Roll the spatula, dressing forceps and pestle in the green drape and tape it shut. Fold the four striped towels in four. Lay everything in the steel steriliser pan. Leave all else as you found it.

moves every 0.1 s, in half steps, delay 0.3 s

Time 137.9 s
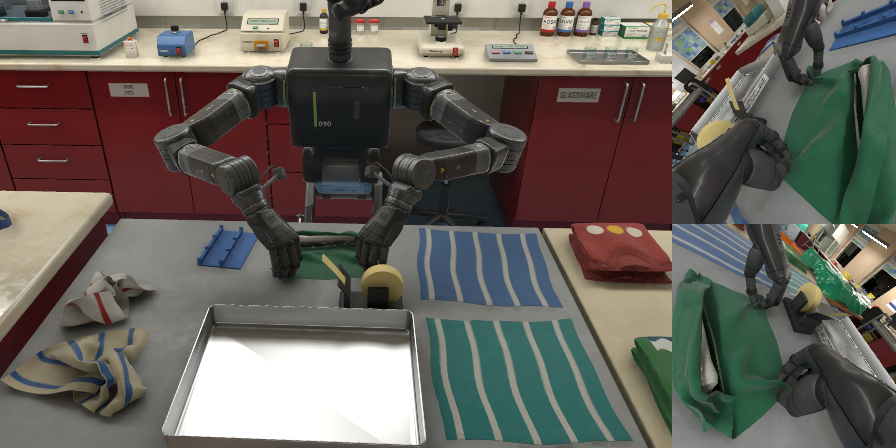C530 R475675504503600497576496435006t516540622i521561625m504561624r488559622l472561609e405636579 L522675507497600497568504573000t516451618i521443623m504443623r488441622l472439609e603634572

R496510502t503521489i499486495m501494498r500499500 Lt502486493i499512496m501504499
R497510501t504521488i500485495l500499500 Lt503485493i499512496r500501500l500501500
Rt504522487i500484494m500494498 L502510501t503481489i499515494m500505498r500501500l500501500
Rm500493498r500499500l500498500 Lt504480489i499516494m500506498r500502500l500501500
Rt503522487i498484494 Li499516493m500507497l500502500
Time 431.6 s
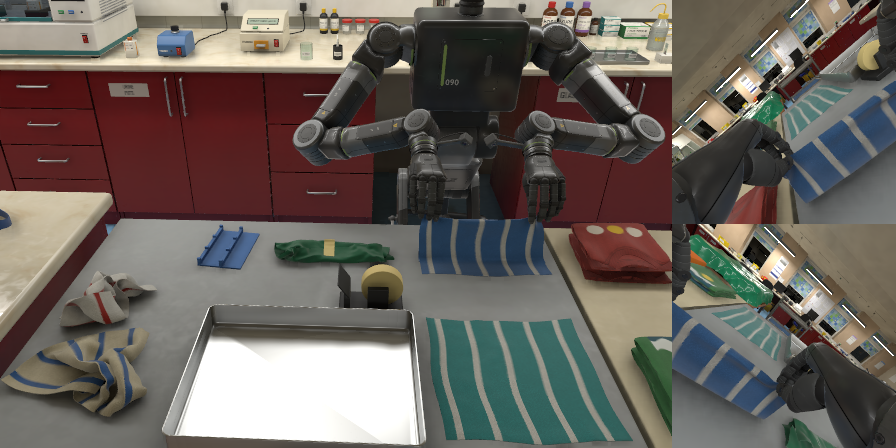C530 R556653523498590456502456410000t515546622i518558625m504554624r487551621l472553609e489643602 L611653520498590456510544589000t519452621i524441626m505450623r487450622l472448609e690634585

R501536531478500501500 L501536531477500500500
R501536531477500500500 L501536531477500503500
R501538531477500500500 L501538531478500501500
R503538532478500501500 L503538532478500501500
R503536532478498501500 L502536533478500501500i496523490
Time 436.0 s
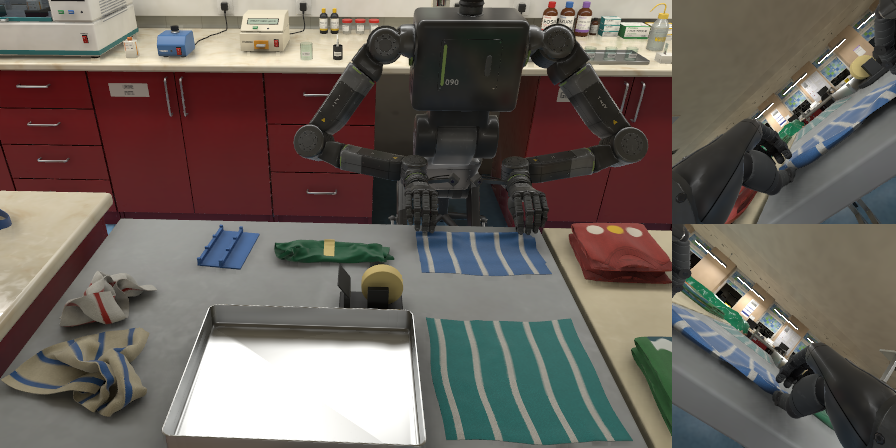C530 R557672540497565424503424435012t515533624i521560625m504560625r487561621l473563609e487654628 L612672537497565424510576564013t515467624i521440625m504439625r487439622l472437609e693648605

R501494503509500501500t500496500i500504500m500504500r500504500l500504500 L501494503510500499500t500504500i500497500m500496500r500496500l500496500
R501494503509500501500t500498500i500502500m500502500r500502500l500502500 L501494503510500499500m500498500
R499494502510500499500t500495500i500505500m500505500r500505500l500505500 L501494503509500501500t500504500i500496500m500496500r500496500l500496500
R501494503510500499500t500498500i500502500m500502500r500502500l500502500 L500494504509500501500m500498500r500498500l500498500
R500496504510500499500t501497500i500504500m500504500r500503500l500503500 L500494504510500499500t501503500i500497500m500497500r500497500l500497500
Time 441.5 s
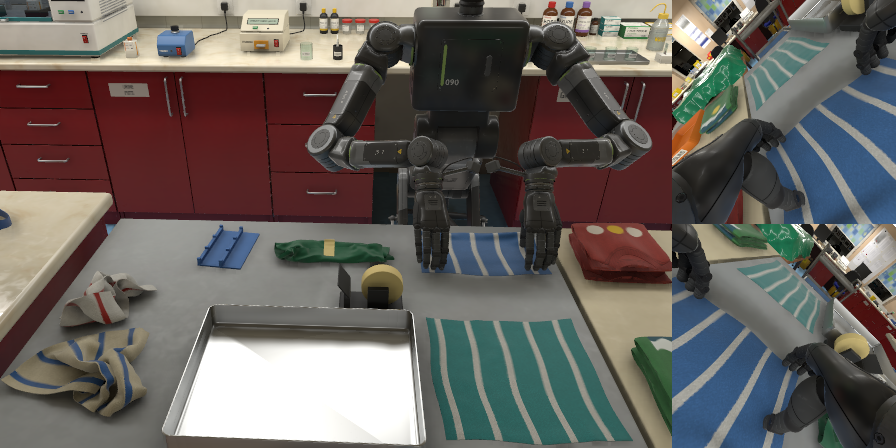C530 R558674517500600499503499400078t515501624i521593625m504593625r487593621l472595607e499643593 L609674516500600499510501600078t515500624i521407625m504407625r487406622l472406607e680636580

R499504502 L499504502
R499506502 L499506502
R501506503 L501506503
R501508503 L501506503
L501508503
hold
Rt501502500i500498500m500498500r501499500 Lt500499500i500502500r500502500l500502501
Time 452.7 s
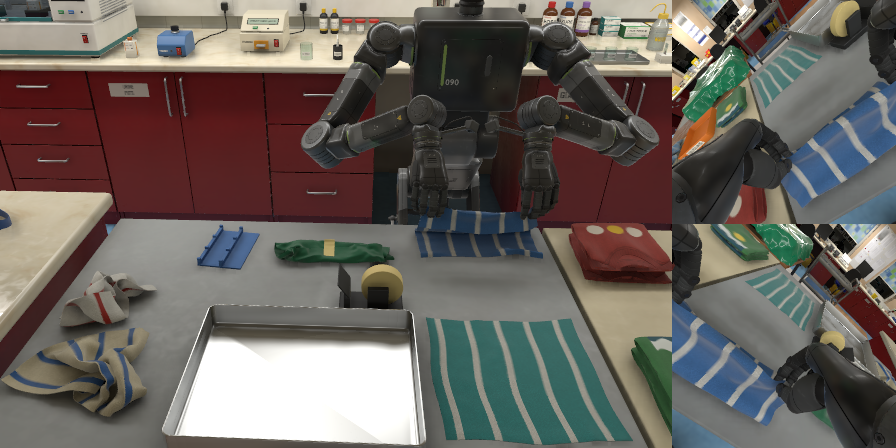C530 R559657536500600503503503400000t515545622i524555625m504555624r488550622l472552609e495641594 L610656534500600503509497600000t516454622i521443625m503444624r488448622l472446609e685632579

R502504533504500500500 L502504533
R503510532504500500500 L501508531504500500500
R502514529504500500500e493504512 L501514531504500500500
R502516529504500500500e493504512 L502518529
R500516523 L500516523503500499500
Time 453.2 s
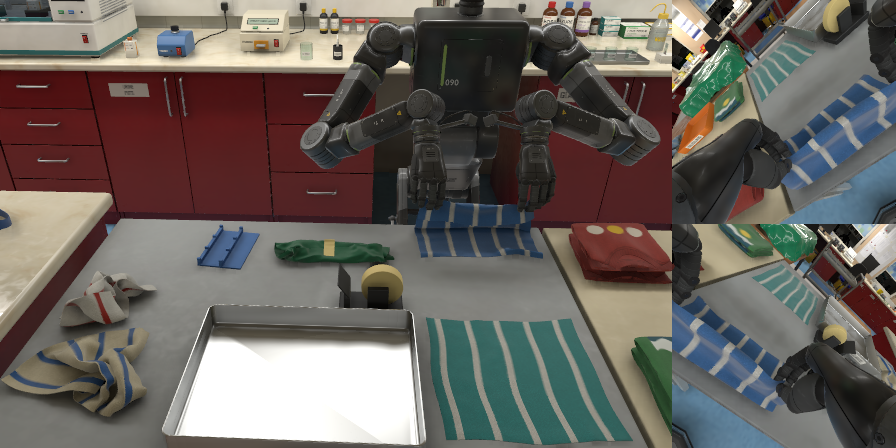C530 R559656543500600506503506400000t515545622i524555625m504555624r488550622l472552609e494642596 L610656541501600506509494599000t516454622i521443625m503444624r488448622l472446609e685633580

R501516519 L501514519
R501512514 L500512512
R501508510 L500508507
L500504504
hold
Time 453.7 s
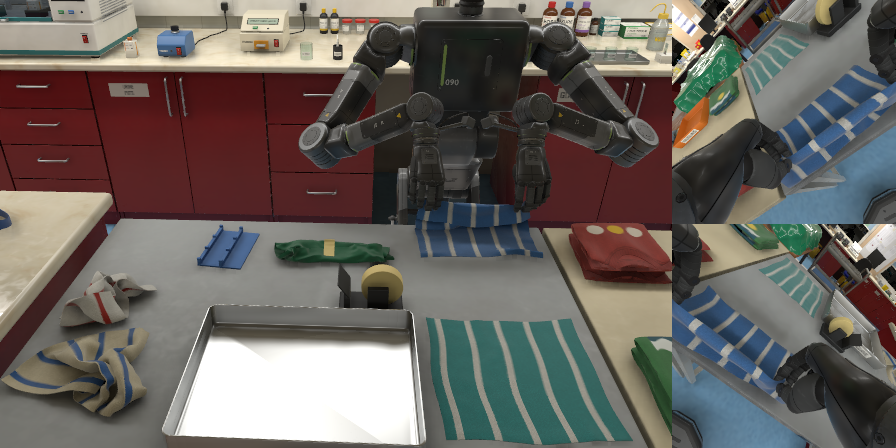C530 R559661549500600509503509400000t515545622i524555625m504555624r488550622l472552609e493644599 L610660547501600509509491599000t516454622i521443625m503444624r488448622l472446609e686636583

hold
hold
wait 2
R499492502 L501490503
R500484504 L500482504
R500476504 L500476507
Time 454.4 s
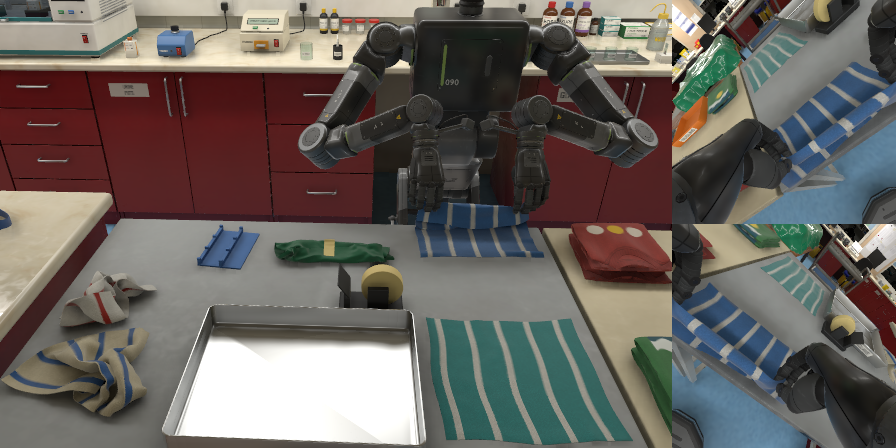C530 R559662550500600509503509400000t515545622i524555625m504555624r488550622l472552609e492644600 L610662548501600509509491599000t516454622i521443625m503444624r488448622l472446609e686636584

R500474507 L502474508
R501478510 L501478510
R501486514 L500486512
R501498514 L501500514
R499508513 L501508514
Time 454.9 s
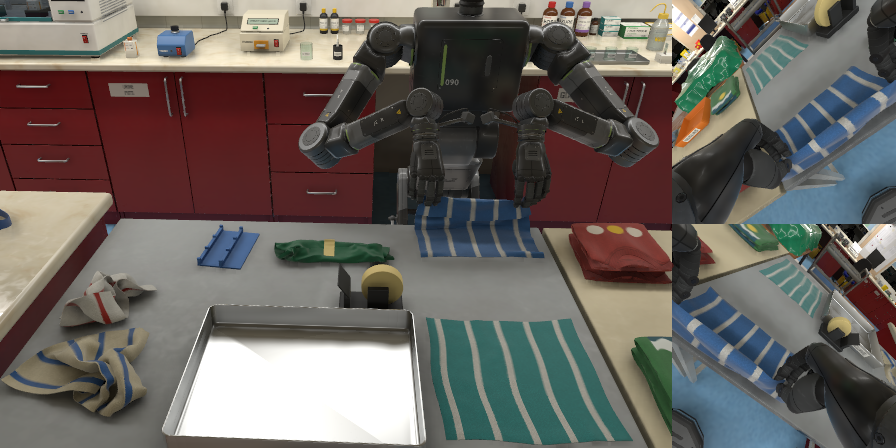C530 R559658551501600509503509400000t515545622i524555625m504555624r488550622l472552609e493644598 L611657549501600509509491599000t516454622i521443625m503444624r488448622l472446609e686635583

R499514513 L502514513
R499512509 L499512509499500502500
R501506503497500501500 L501506503497500501500
R500500496493500500500 L500498496493500500500
R500494488488500500500 L500494488488500500500
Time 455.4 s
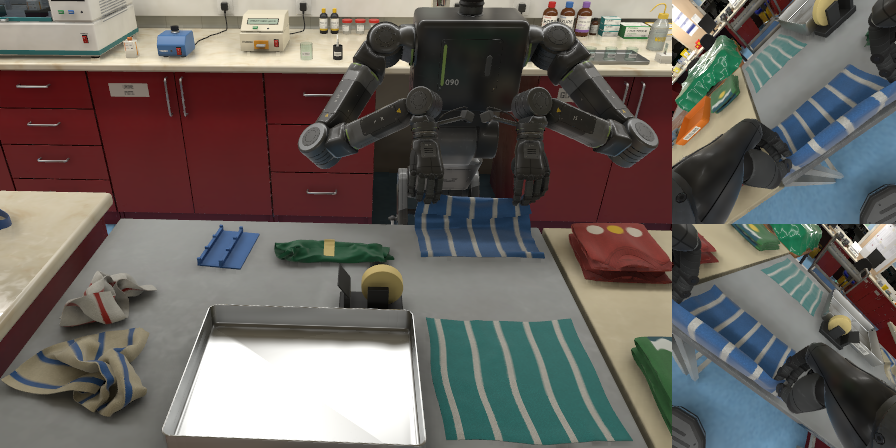C530 R559659554500600509503509400000t515545622i524555625m504555624r488550622l472552609e493644599 L611659552501600509509491599000t516454622i521443625m503444624r488448622l472446609e686636583

R498492483486502501500 L498492483486500501500
R499492478481500501500 L498492480481500501500
R500494477477500500500 L499494478478500501500
R499498478476500502500 L499498478476500502500
R499500481476500502500 L499500478476500502500
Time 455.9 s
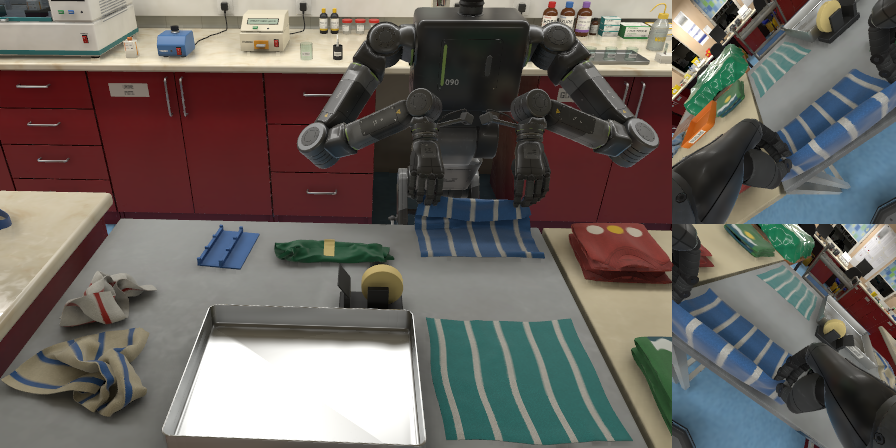C530 R559658551500600501502501400000t515545622i524555625m504555624r488550622l472552609e492644600 L611658549500600501509499600000t516454622i521443625m503444624r488448622l472446609e687636584

R499502481474500501500 L500504479474500501500
R499506481475500499500 L499506481474500501500e512502511
R498510483477500500500 L498508483476500502500
R498510483476500502500 L500510484477500500500
R499510486474500501500e488504521 L499512486477500500500
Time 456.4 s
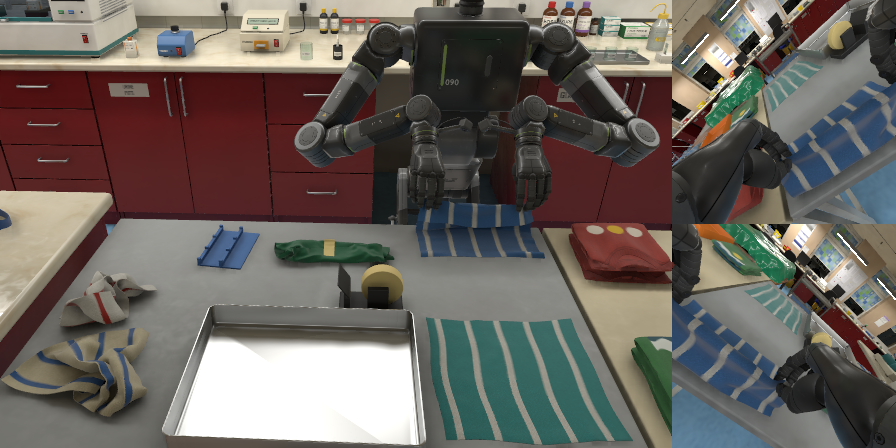C530 R559659545499598478503478402000t515545622i524555625m504555624r488550622l472552609e489645605 L610659542499598478509522597000t516454622i521443625m503444624r488448622l472446609e690637587

R501510487474500501500 L499510486476500502500
R500512488477500500500 L500510488476500502500
R499510490477500500500 L501508491474500501500
R499508490476500502500 L500510493474500501500
R500508493474500501500 L499508490476500502500i499521491
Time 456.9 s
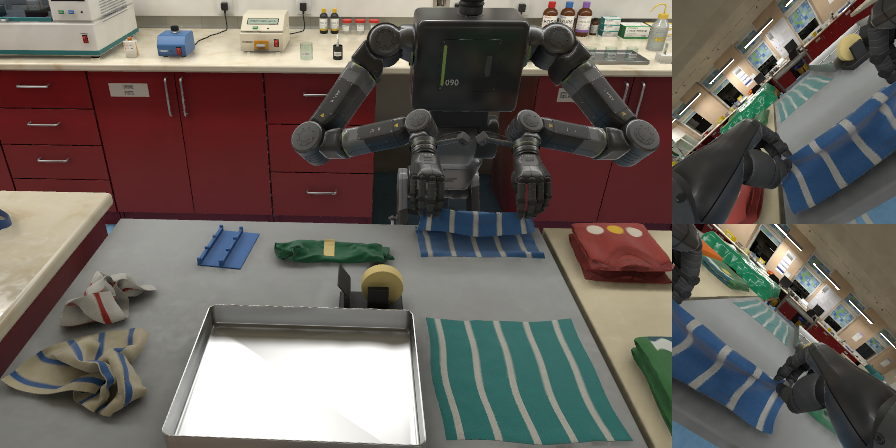C530 R559661540498592460503460408000t515545622i524555625m504555624r488550622l472552609e487646609 L610661538498592461509539592000t516454622i521442625m503444624r488448622l472446609e691639590

R500510493475500499500 L501508491476500502500
R498510492475500499500 L500510493476500502500m501509496
R500512493476500502500 L500512496477500500500e502508513
R500512496476500502500 L500512496477500500500
R501516498476500502500i496482491 L501516498476500502500r500501500l500501500
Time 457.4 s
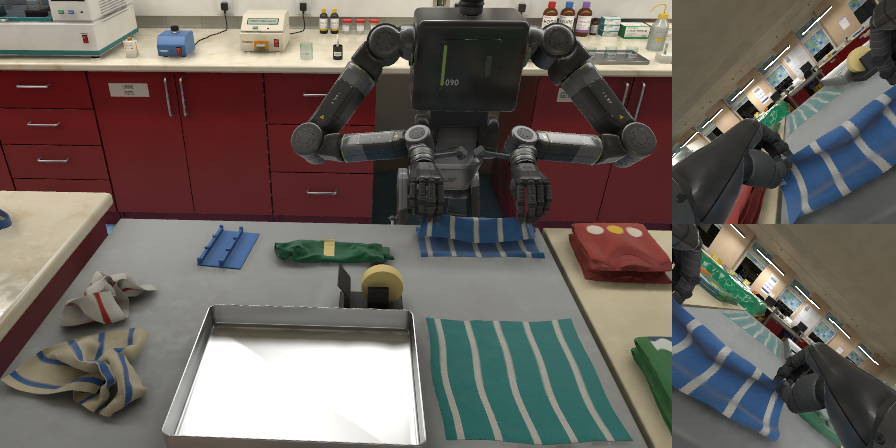C530 R558663537498582442503443418000t515545622i524555625m504555624r488550622l472552609e486649615 L610663535497582442509558581000t516454622i522442625m503445624r488448622l472446609e692642595

R499520502477500500500 L499522502476500502500
R500522504479500500500i498481491m500491496 L500522504478500501500
R500524507481500501500t507528484e503508515 L500524507481500501500
R500522507486500501500 L501520505486500501500
R501516505490500501500 L500516504491500499500
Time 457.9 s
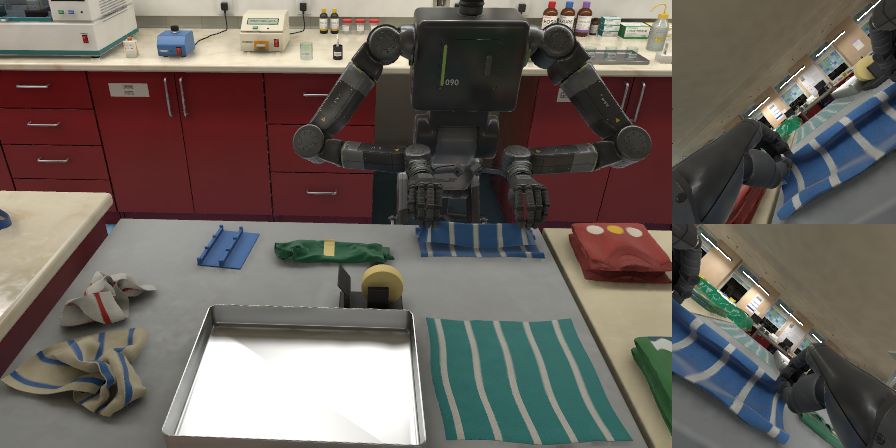C530 R558667536497569427504427431000t512546621i518555625m504555624r488550622l472552609e487652621 L610667534496568427508573568000t516454622i522442625m503446624r488449622l472447609e692645599

R501508503 L499508502496500500500
hold
hold
hold
hold
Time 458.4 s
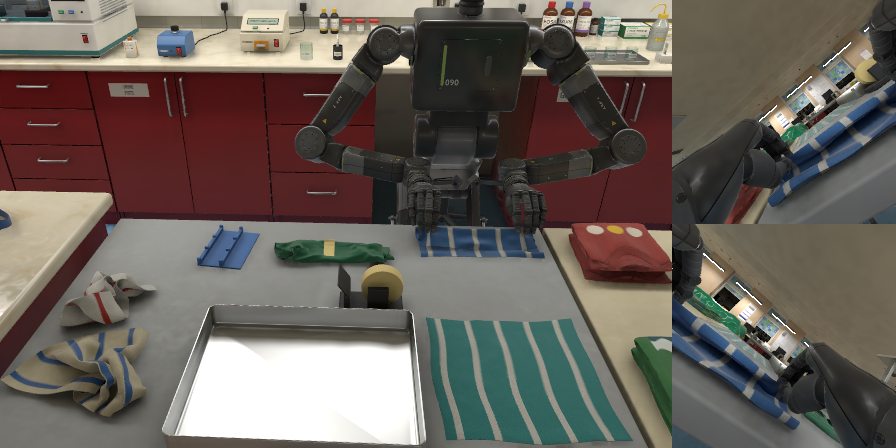C530 R559671537496562421504421438000t512546621i517555625m503555624r488550622l472552609e487654624 L610671535496561421508579561000t516454622i522442625m503446624r488449622l472447609e691648602

hold
R498498496 L501500498
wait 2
L501500498
R500500500
hold
R500498500 L501496498
R499494497 L501494498
R500490496 L500490496
